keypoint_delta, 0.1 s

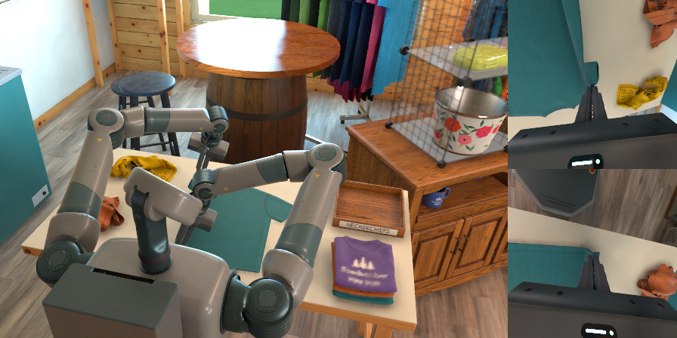R -205 995 1070, -34 94 5, -93 -34 15, 4. L -172 928 1372, -27 94 21, -95 -30 11, 3. Base. Camera 1045, 1 55 83, 100 -2 0

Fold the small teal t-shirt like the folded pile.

R517503497480493503490494502 L538502489493493510484493512 B500500500
